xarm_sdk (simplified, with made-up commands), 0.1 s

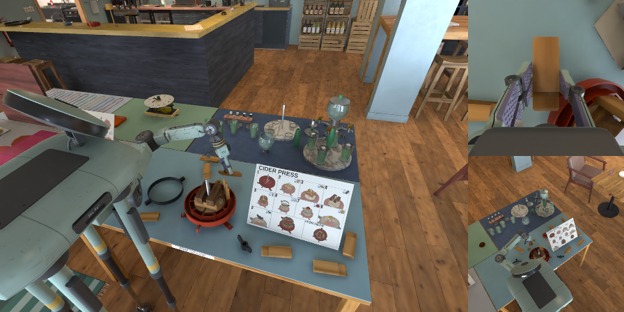R 632 -293 99, -9 -33 -94, -72 -63 28, 41. Base. Camera -268 -670 952, 73 28 -62, 33 -94 -4
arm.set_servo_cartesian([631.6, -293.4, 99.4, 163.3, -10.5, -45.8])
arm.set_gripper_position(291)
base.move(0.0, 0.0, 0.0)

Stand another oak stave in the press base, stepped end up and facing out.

arm.set_servo_cartesian([621.0, -285.4, 111.1, 161.5, -3.3, -40.4])
arm.set_gripper_position(227)
base.move(-0.1, -0.2, 0.0)
